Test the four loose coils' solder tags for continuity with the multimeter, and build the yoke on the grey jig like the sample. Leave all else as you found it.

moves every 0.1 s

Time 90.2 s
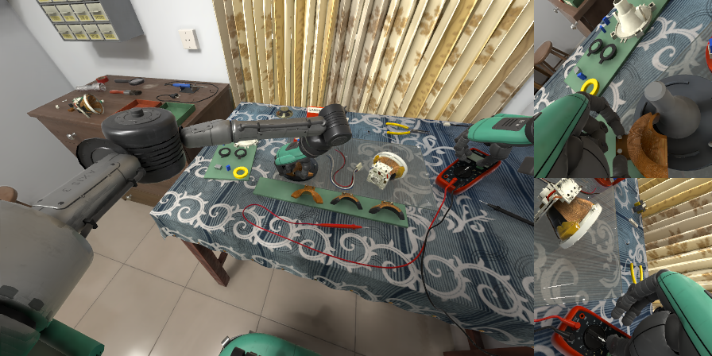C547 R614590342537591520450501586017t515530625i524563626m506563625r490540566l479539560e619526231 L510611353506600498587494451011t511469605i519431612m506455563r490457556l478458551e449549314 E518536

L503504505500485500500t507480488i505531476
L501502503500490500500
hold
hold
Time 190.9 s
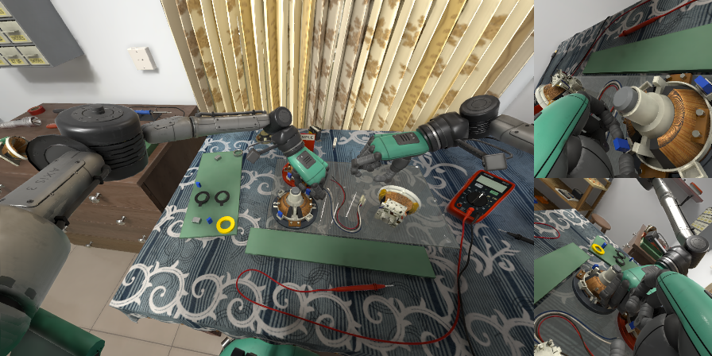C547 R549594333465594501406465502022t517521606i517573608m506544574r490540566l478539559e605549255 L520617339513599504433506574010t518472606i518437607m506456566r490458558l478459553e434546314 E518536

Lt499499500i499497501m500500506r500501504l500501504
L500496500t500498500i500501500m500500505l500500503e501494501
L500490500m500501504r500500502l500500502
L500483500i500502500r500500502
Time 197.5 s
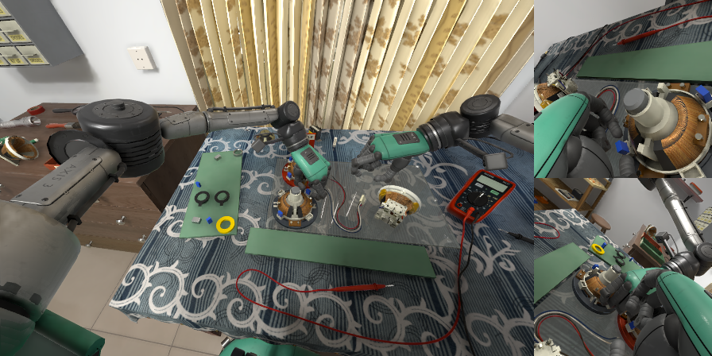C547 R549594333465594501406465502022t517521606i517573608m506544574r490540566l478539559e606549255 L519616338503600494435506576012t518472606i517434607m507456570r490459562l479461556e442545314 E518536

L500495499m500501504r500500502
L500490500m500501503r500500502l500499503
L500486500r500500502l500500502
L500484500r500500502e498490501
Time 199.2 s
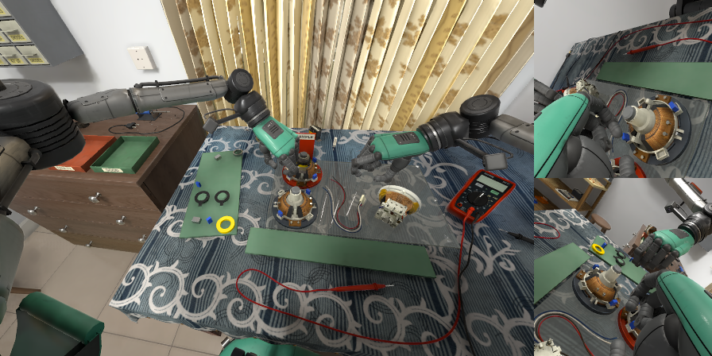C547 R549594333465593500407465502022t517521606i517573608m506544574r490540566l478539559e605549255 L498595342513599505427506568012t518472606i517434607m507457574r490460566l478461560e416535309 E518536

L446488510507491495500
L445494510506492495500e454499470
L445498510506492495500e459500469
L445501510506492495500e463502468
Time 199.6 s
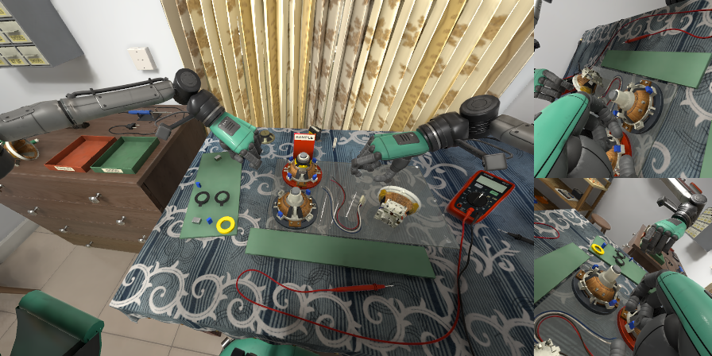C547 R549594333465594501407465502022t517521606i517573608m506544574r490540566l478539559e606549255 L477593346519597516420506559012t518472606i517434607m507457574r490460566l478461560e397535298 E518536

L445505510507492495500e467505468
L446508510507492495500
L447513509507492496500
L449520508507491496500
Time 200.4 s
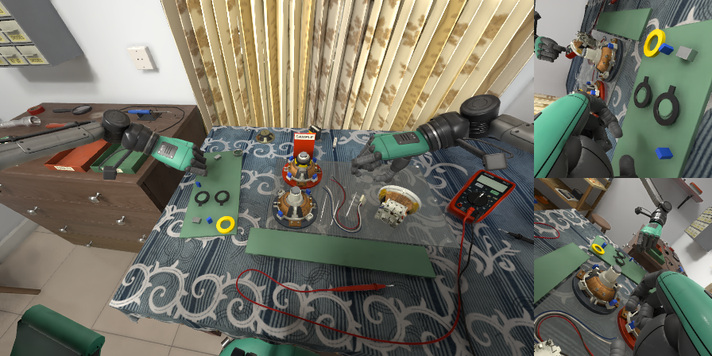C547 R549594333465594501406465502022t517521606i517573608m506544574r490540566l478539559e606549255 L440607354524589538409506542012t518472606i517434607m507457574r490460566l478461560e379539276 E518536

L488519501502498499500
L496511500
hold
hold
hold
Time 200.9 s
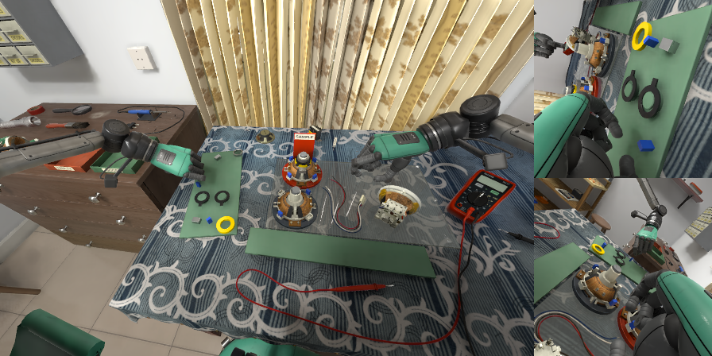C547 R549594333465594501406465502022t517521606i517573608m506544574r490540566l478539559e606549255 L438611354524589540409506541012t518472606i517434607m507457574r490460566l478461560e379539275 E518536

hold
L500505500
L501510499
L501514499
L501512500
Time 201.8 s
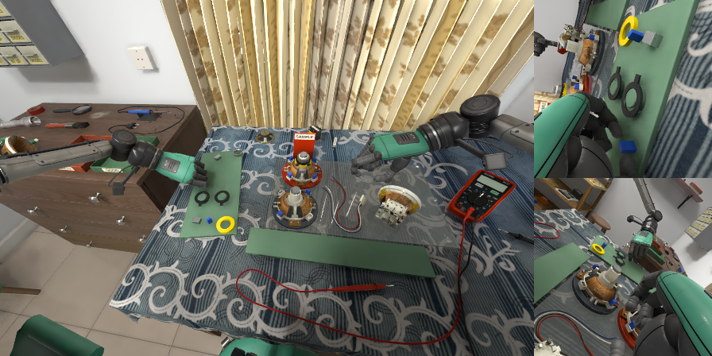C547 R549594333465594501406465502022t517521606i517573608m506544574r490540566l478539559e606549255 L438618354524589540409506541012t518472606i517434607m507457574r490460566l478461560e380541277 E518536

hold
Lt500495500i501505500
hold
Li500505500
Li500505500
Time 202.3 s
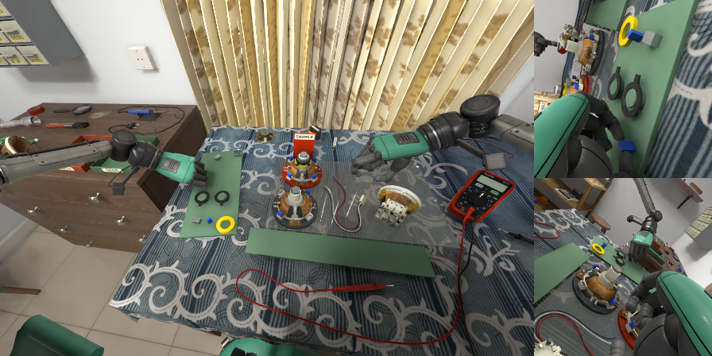C547 R549594333465594501406465502022t517521606i517573608m506544574r490540566l478539559e606549255 L438618354524589540409506541005t518468606i518439608m507457574r490460566l478461560e380541277 E518536

L500500500t499499500i500505500
Lt500498500i501505500
Lt500501500i500501500
Lt501497498i501503498m500499499r500500499l501500499
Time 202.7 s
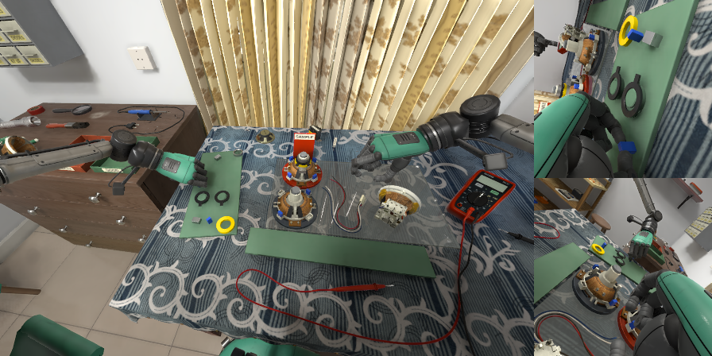C547 R549594333465594501406465502022t517521606i517573608m506544574r490540566l478539559e605549255 L438618354524589540409506541002t518467607i519443608m507457574r490460566l478461560e380541277 E518536

Lt501494496i501506496m500500497r500500497l501500497
Lt501491496i502507496m500500497
Li501507496m500500497r500500497l501500497
Lt500491497i501509496m500500497r500500497l500500498
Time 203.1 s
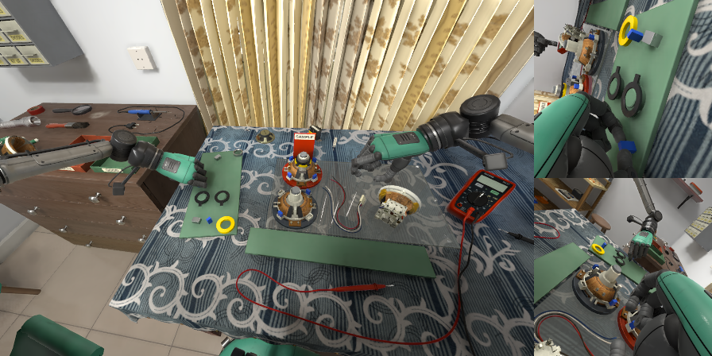C547 R549594333465594501406465502022t517521606i517573608m506544574r490540566l478539559e605549255 L438618354524589540409506541001t518466606i519443607m507457570r490460563l479461557e380541277 E518536

Lm500500497r500500497l500500498
Lt501491496m500500497r500500497l500500498
Li502509495m500500497r500500497l500499498
hold
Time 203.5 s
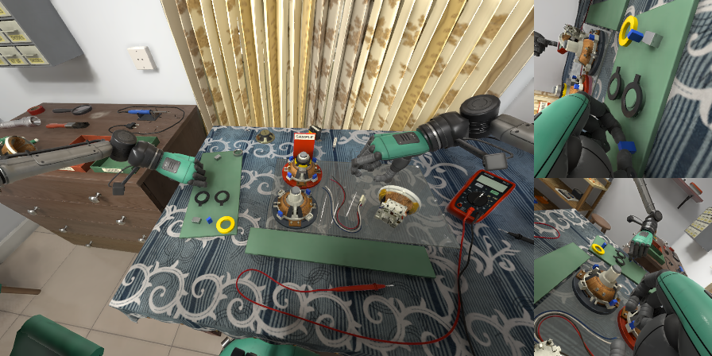C547 R549594333465594501406465502022t517521606i517573608m506544574r490540566l478539559e605549255 L438618354524589540409506541001t518466606i518443608m507457566r490460559l479460554e380541277 E518536

L499497500m500500497r500499498l500499498
L499493500
L500487500
L501483500m500499499r499499499l500499499
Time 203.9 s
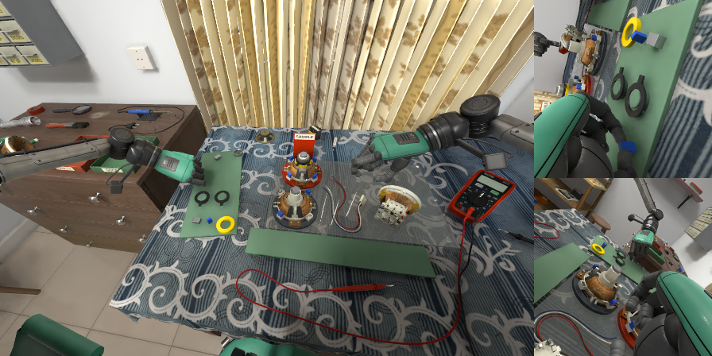C547 R549594333465594501406465502022t517521606i517573608m506544574r490540566l478539559e606549255 L438616354524589540409506541001t518466606i519443608m507457564r491459557l479459552e380540276 E518536

L501485500
L500492500
Lr500499499
hold
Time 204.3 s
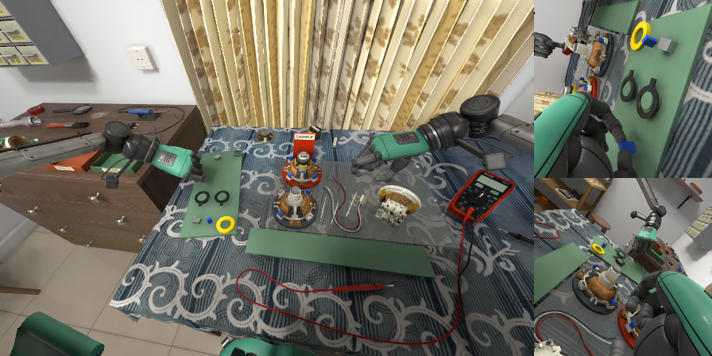C547 R549594333465594501406465502022t517521606i517573608m506544574r490540566l478539559e605549255 L438612354524589540409506541001t518466606i519443608m507456563r490458557l478458551e379540275 E518536

hold
L507494497500497500500
L515488493500494500500
L525479489500489500500
L533474485500485500500
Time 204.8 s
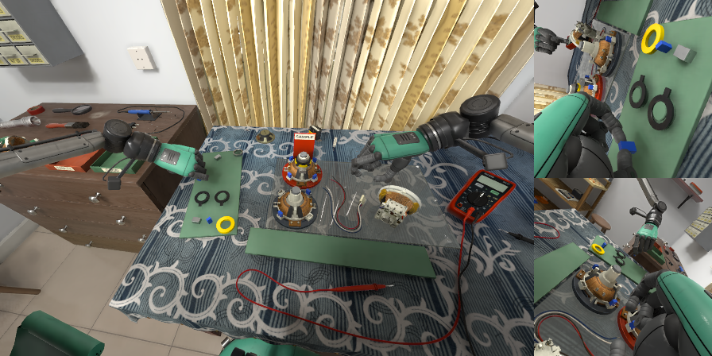C547 R549594333465594500406465502022t517521606i517573608m506544574r490540566l478539559e606549255 L443608352520589541406506534001t518466606i519443608m507456563r490458556l478458551e378539272 E518536

L540472483500482500500
L543474482500481500500
L545480481500481499500
L546485480500481499500
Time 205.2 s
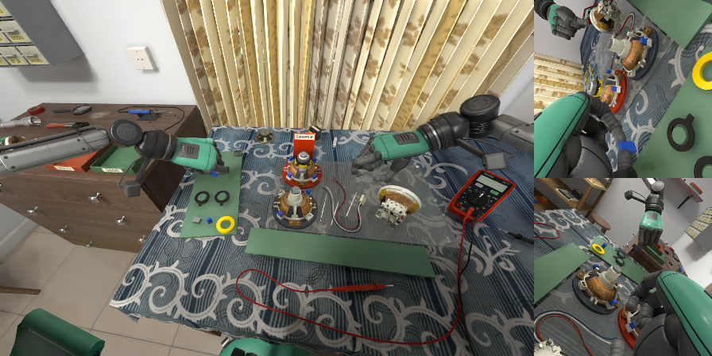C547 R549594333465594501406465502022t517521606i517573608m506544574r490540566l478539559e605549255 L459598345509589545401505509001t518466606i519443608m507456563r490458556l478458551e376537269 E518536

L547490480500481499500
L547493480500482500500
L548496480500482500500e518501534
L550497480500481499500e527500543
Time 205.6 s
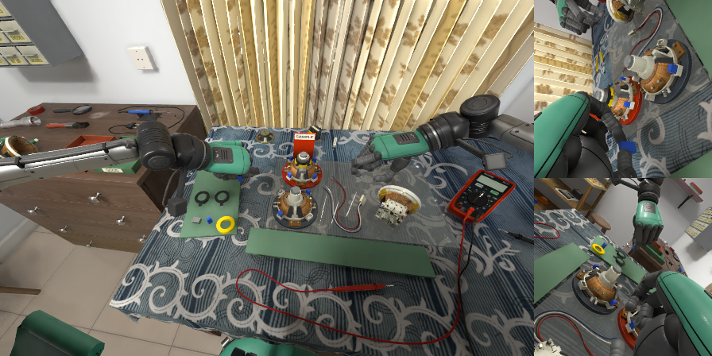C547 R549594333465594501406465502022t517521606i517573608m506544574r490540566l478539559e606549255 L478596337497589545401505485001t518466606i519443608m507456563r490458556l478458551e380539277 E518536

L552497481500480499500e537502551
L553497480500479499500
L553496480500479499500
L552496479501480499500
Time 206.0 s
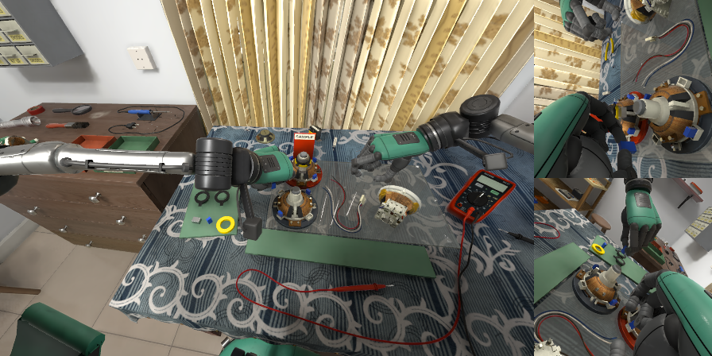C547 R549594333465594500406465502022t517521606i517573608m506544574r490540566l478539559e606549255 L498594329486589543409505459001t518466606i519443608m507456563r490458556l478458551e398540298 E518536

L550503479500481499500e575511542
L548509480500482500500e577512533
L535523485500486500500e559516519
L518536492e533521506
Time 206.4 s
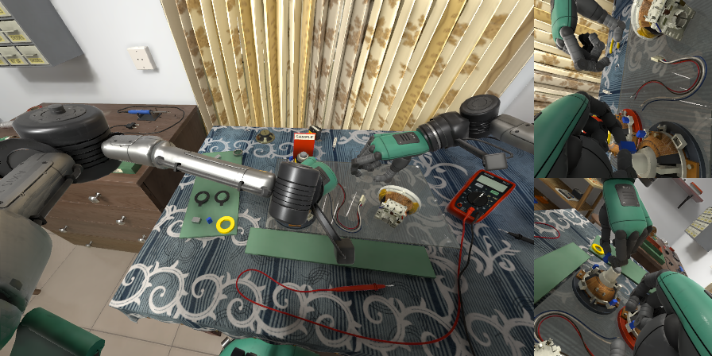C547 R549594333465594501406465502022t517521606i517573608m506544574r490540566l478539559e605549255 L515598322476589538421505438001t518466606i519443608m507456563r490458556l478458551e426546312 E518536

L504538497e511519499
L500530499500500500500
L500517500
L500510499
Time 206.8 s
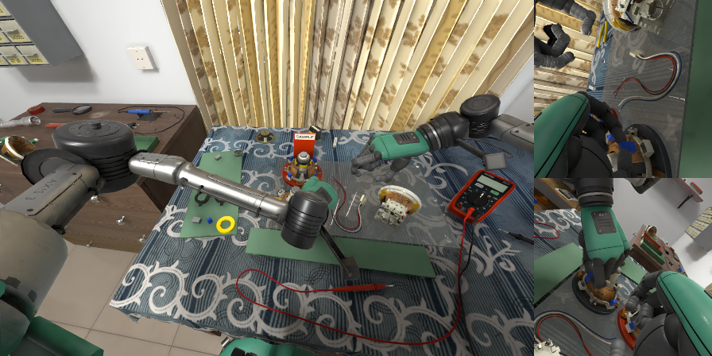C547 R549594333465594501406465502022t517521606i517573608m506544574r490540566l478539559e606549255 L517610321475589538423505437001t518466606i519443608m507456563r490458556l478458551e429552312 E518536

L500504500
L499502500
Lt502492496i501510494m500499500
hold
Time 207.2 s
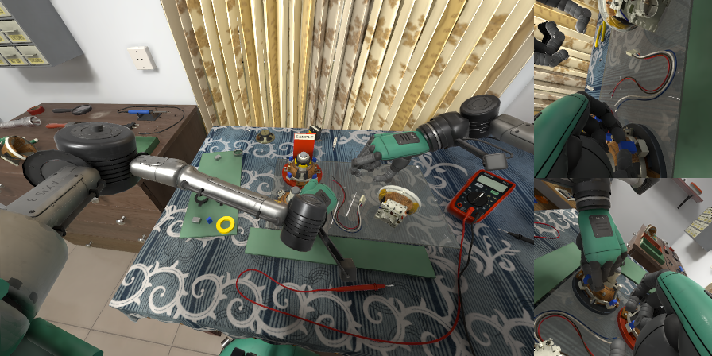C547 R549594333465594501406465502022t517521606i517573608m506544574r490540566l478539559e606549255 L516612321475589538423505437001t518466606i518443608m507455563r490458556l478458551e429552312 E518536

hold
L500501499500499500500
L500503499500498500500
L500504499500498500500
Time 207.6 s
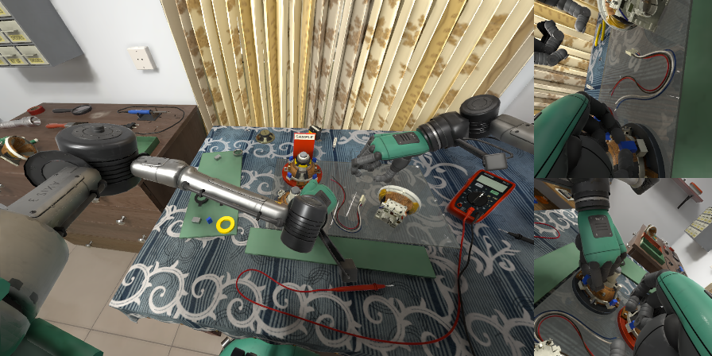C547 R549594333465594501406465502022t517521606i517573608m506544574r490540566l478539559e605549255 L516612321475589538423505436002t519466606i518444608m507455563r490458556l478458551e429553312 E518536

L500504500
L500504500
L500504500
hold
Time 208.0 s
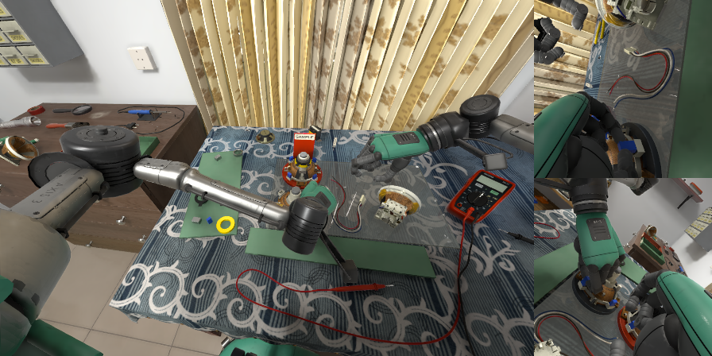C547 R549594333465594501406465502022t517521606i517573608m506544574r490540566l478539559e606549255 L517613321474589538424506435002t518466606i518444608m507455563r490458556l478458551e430554312 E518536

L499503499
hold
hold
hold
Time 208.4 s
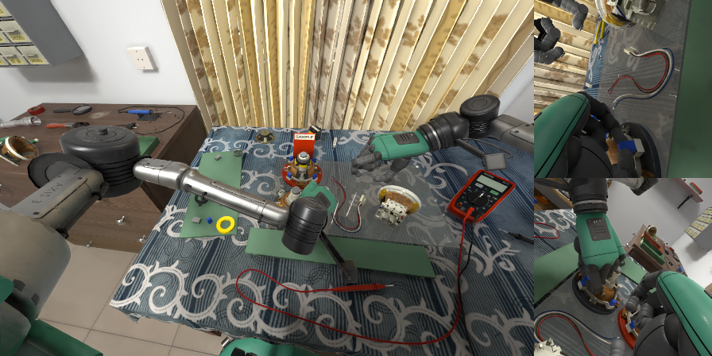C547 R549594333465594501406465502022t517521606i517573608m506544574r490540566l478539559e605549255 L516613321474589538424506435002t518466606i518444608m507455563r490458556l478458551e430554311 E518536

L500500499504500504500
L500497499509500508500
L500496498511500510500
L500496499510500509500
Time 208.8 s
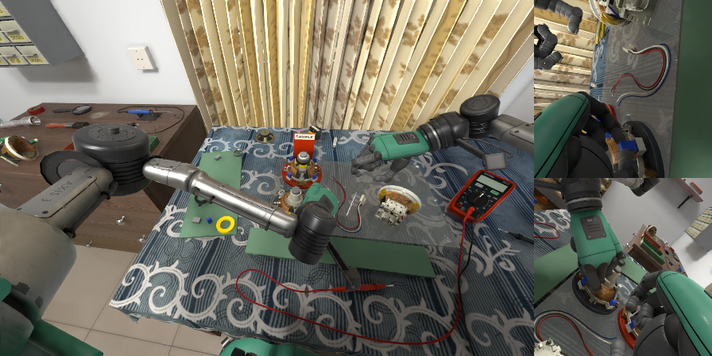C547 R549594333465594500406465502022t517521606i517573608m506544574r490540566l478539559e605549255 L516612321467583545424505436002t519466606i519444608m507455563r490458556l478458551e435554312 E518536

L500497499506500505500
hold
hold
hold
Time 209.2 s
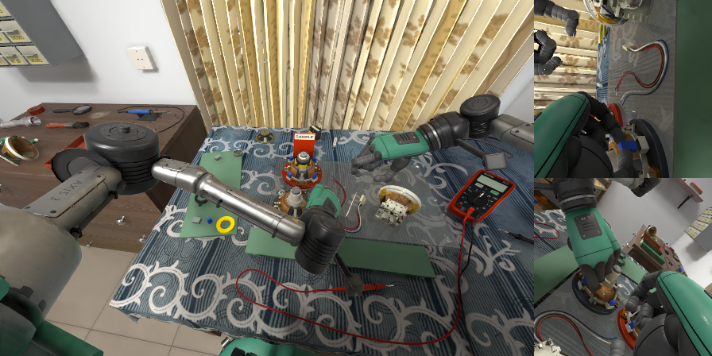C547 R549594333465594501406465502022t517521606i517573608m506544574r490540566l478539559e606549255 L516612321464579550423505436002t519466606i519444608m507455563r490458556l478458551e438554313 E518536

L500500501496501498500e495496500
L500501502493502496500
L499501502492502496500
L499501501494501497500
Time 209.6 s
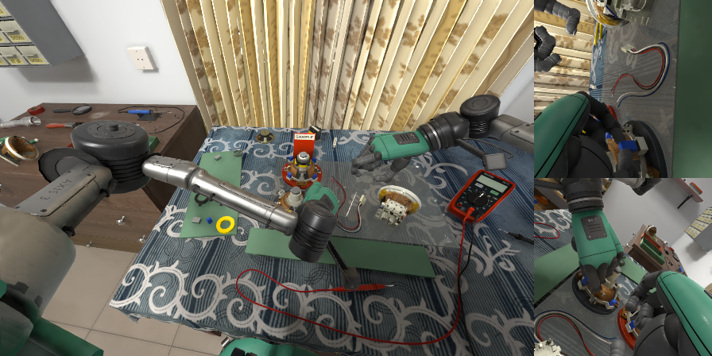C547 R549594333465594501406465502022t517521606i517573608m506544574r490540566l478539559e606549255 L516612321468584544422503437002t519466606i519444608m507455563r490458556l478458551e434553312 E518536

L499501501
L500502500
L500503500
L500503500
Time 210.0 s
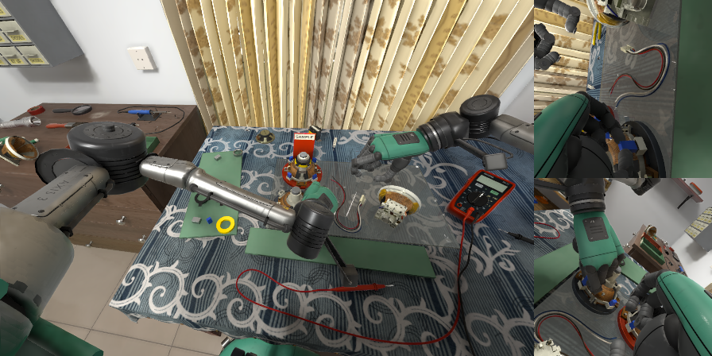C547 R549594333465594501406465502022t517521606i517573608m506544574r490540566l478539559e605549255 L516613322469585543422503437002t519466606i519444608m507455563r490458556l478458551e433553312 E518536

L500504500
L500504500
L499504500
hold
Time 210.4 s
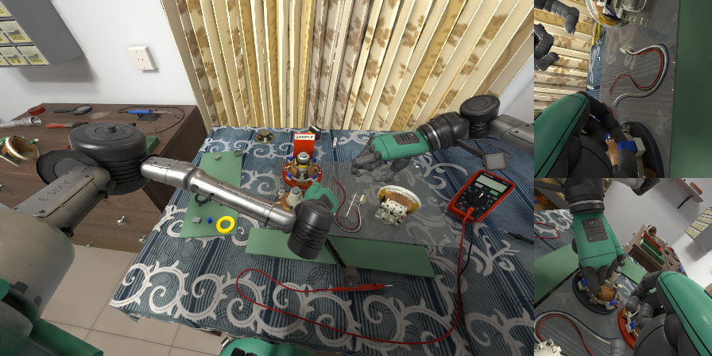C547 R549594333465594501406465502022t517521606i517573608m506544574r490540566l478539559e605549255 L516613322469585543422503437002t519466606i519444608m507455563r490458556l478458551e433553312 E518536

hold
L499501501496500498500
L498498501494500496500
L498497501493500495500
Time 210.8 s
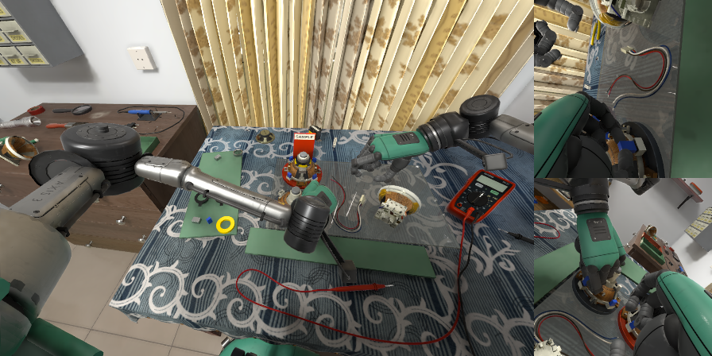C547 R549594333465594501407465502022t517521606i517573608m506544574r490540566l478539559e605549255 L516613322472588539422503437002t519466606i519444608m507455563r490458556l478458551e430553312 E518536

L499497500495500496500
L500497500497500498500
hold
Lt500492496
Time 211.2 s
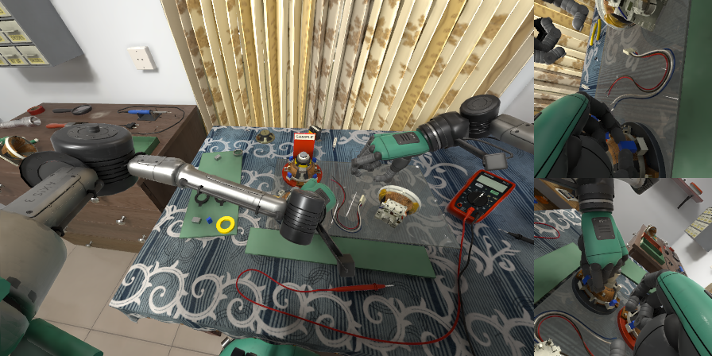C547 R549594333465594501406465502022t517521606i517573608m506544574r490540566l478539559e605549255 L516612321475590535422502437002t519466606i519444608m507455563r490458556l478458551e428552311 E518536

L500500500
hold
L500501500500501500500
L501501500500503500500
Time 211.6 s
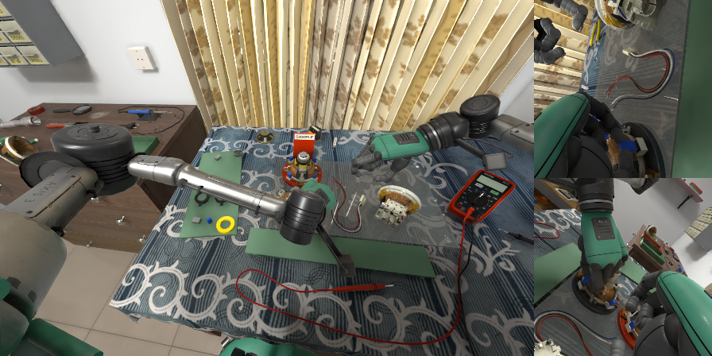C547 R549594333465594501406465502022t517521606i517573608m506544574r490540566l478539559e605549255 L516613322475590535422502438002t519466606i519444608m507455563r490458556l478458551e428552311 E518536

L501502500500503500500
L500502500
L500503499
L499503499
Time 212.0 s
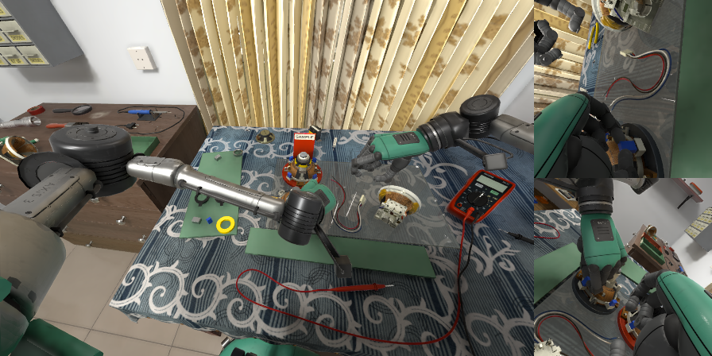C547 R549594333465594501406465502022t517521606i517573608m506544574r490540566l478539559e606549255 L516613322476590535421502439002t519466606i519444608m507455563r490458556l478458551e427553311 E518536

L499503499
L499503500
hold
L500502500
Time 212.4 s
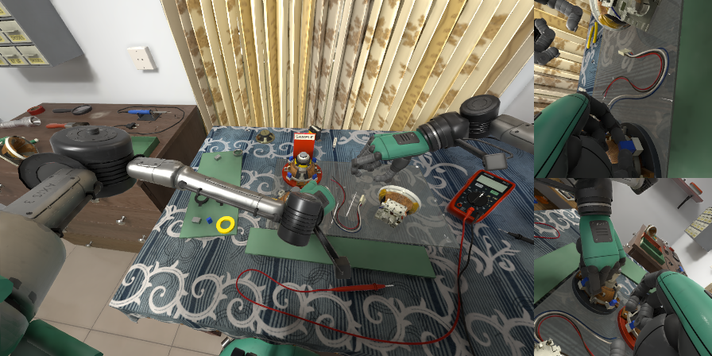C547 R549594333465594501406465502022t517521606i517573608m506544574r490540566l478539559e605549255 L516614322476590535421502439002t519466606i519444608m507455563r490458556l478458551e427553311 E518536

hold
hold
L500502500t500485493i503515490m500501501
L500503500t502477486i505522483r500500501
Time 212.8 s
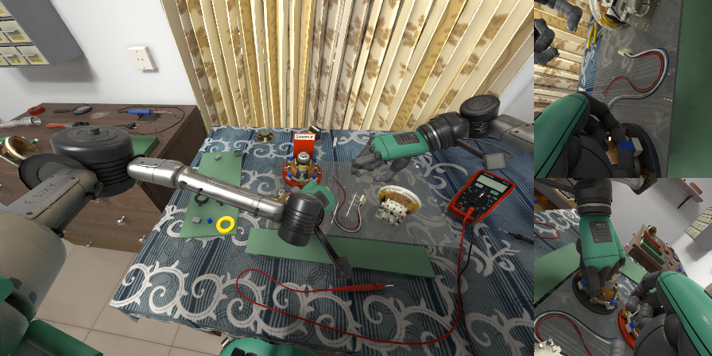C547 R549594333465594501406465502022t517521606i517573608m506544574r490540566l478539559e605549255 L516614322476590535421502439002t518466606i519444608m507455563r490458556l478458551e427553311 E518536

L500505500t503475484i506523481r500499500
L499508500t503474483i506524480m500500499
L499510500
L499511500m500499499e501501500
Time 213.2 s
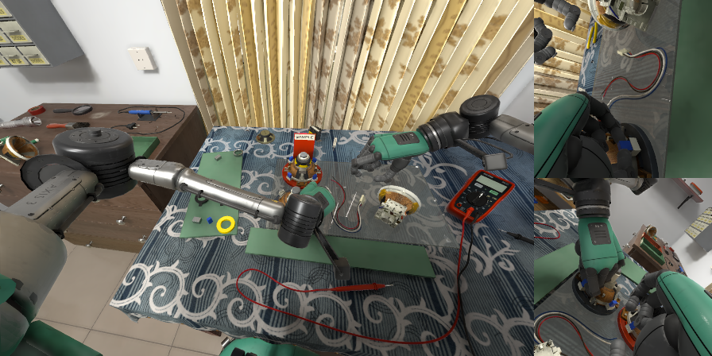C547 R549594333465594501406465502022t517521606i517573608m506544574r490540566l478539559e606549255 L517615322476590536421503439001t518465606i519443607m507455563r490457556l478458551e428554311 E518536

L499513500
L499515500t504474483i506524482
hold
hold
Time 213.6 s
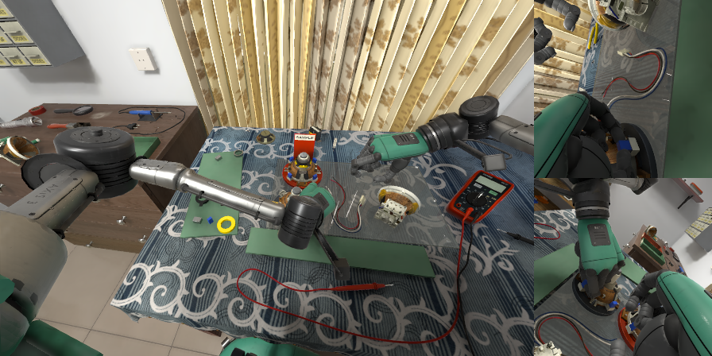C547 R549594333465594501406465502022t517521606i517573608m506544574r490540566l478539559e606550256 L517616322477590536421504439001t517465605i519443607m507455563r490457556l478458551e428554312 E518536

L499511500
L499508500
L499505500
L499502500
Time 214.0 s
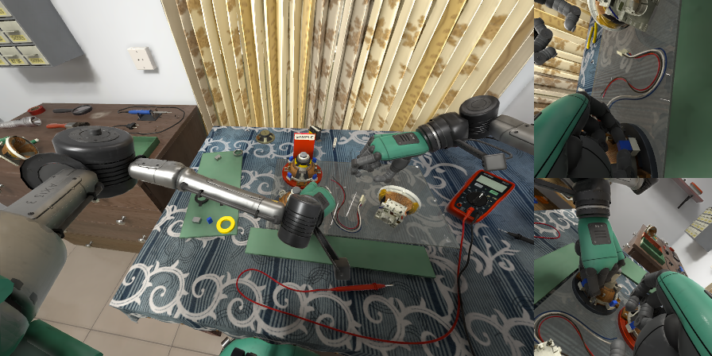C547 R549594333465594501406465502022t517521606i517573608m506544574r490540566l478539559e606549255 L517615322476590535421503439001t517465606i519443608m507455563r490457556l478458551e428553311 E518536

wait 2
Lt503480487i505520487
Lt501493496i502508496
Lt500501500i500499500
Lt500502500
Li499498500
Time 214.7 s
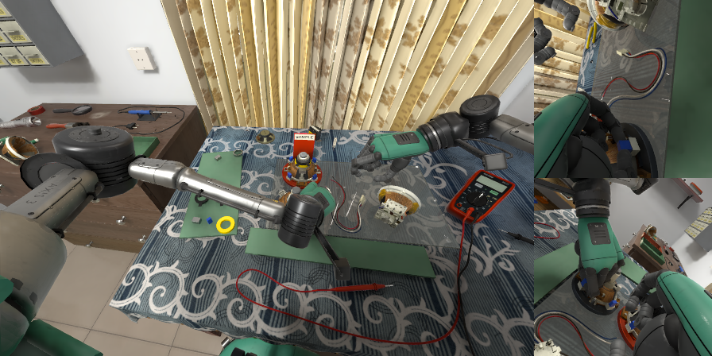C547 R549594333465594501406465502022t517521606i517573608m506544574r490540566l478539559e605549255 L517615321476590535421503439003t518467606i519442607m507455563r490457556l478458551e428553311 E518536

Lt500503500i500497500
Lt500506502i499493501m500501502r500501501l500501501
Lt500506502i499492501m500501505r500500503l500500503
Lt500502501m500500506r500502505l501502505
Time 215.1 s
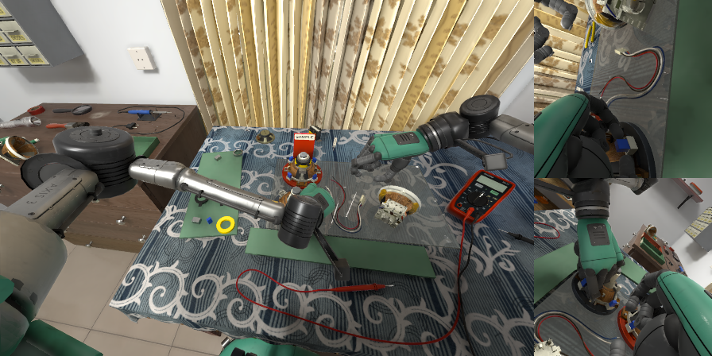C547 R549594333465594501406465502022t517521606i517573608m506544574r490540566l478539559e605549255 L516616321476590535421502439012t517472607i518435608m507456566r490457558l478459553e428554311 E518536

Lt500499499i500499500m499500506r500501503l500501503
L500498500t500498499m499500506r500503504l501502503
L500493500m500501505r500502504l501501503
L500486500i500501500m500500502
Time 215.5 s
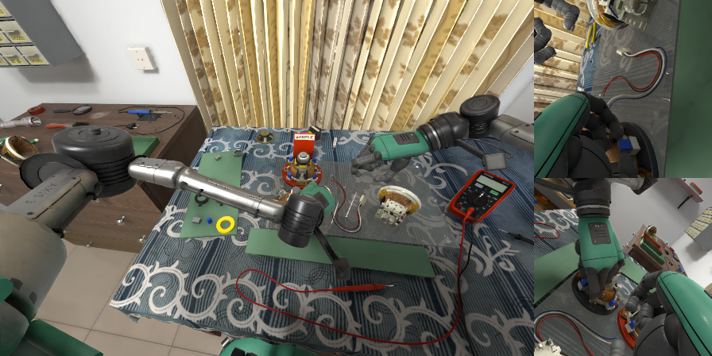C547 R549594333465594501406465502022t517521606i517573608m506544574r490540566l478539559e605549255 L516614321476590535421502439010t517471606i518435608m506456573r490461564l479461558e428553311 E518536

L500481500m500500501r500500502l500500502
L500481500m500500501
L500488499r500499501l500500501
hold
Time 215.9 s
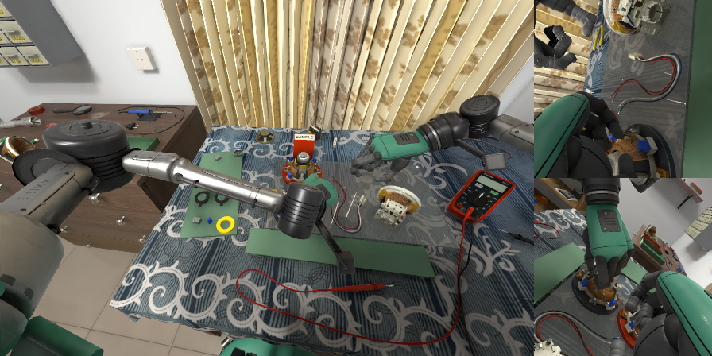C547 R549594333465594501406465502022t517521606i517573608m506544574r490540566l478539559e605549255 L516609321476590535421502439009t517470606i518436608m506456574r490460566l479461559e427551311 E518536

hold
hold
L500492500t500501500i500499500e499492502
L498483500499500499500
L490473500498500498500
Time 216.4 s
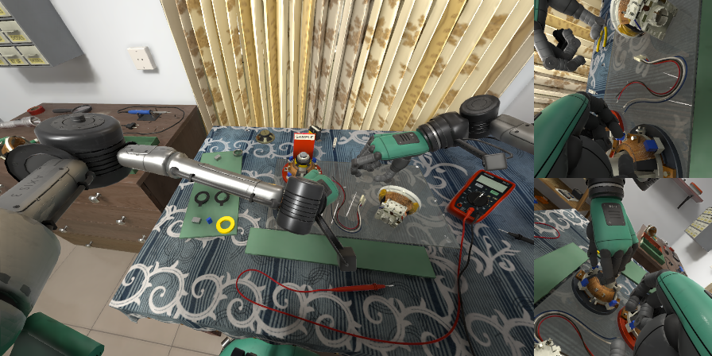C547 R549594333465594501407465502022t517521606i517573608m506544574r490540566l478539559e605549255 L516604321476591535420503439010t517471606i518435608m506456574r490460566l479461560e426548312 E518536

L479470500495499496500t500501500
L464477501491498492500
L452489501488497489500
L444498501487496488500
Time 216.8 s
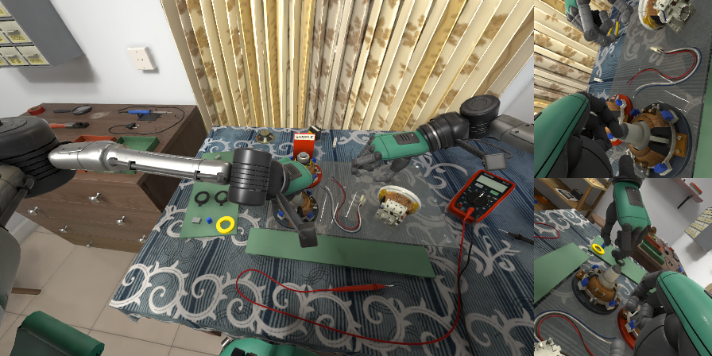C547 R549594333465593501407465502022t517521606i517573608m506544574r490540566l478539559e605549255 L501597321487596523423504437011t517472606i518435608m506456574r490460566l479461560e408544305 E518536

L443500501486496488500
L444501501486496488500
L444501501486496488500
L445504501486496488500
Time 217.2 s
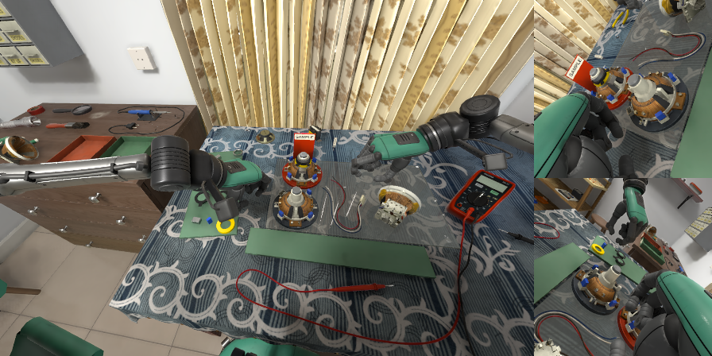C547 R549594333465593501407465502022t517521606i517573608m506544574r490540566l478539559e605549255 L480597320503600503427504432011t517472606i518435608m506456574r490460566l479461560e382540281 E518536

L446507501486496487500
L448514501487496487500
L450519501488496487500e487492455
L456523502489497488500e492498467
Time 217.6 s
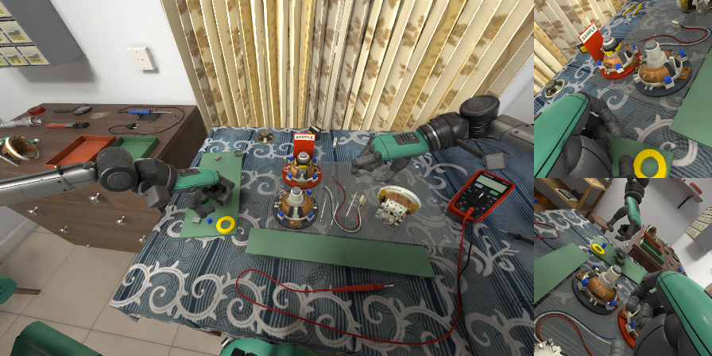C547 R549594333465593501407465502022t517521606i517573608m506544574r490540566l478539559e605549255 L461603320521597487432505427011t517472606i518435608m506456574r490460566l479461560e373535258 E518536

L464523502491497489500e497500481
L477523500493498493500
L489518499
L497510499
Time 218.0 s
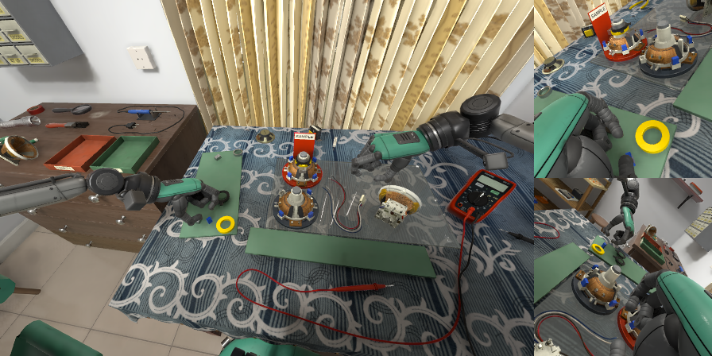C547 R549594333465594501406465502022t517521606i517573608m506544574r490540566l478539559e606549255 L453611320530593481434505425011t517472606i518435608m506456574r490460566l479461560e372535253 E518536

hold
hold
hold
L500505499
L500511499
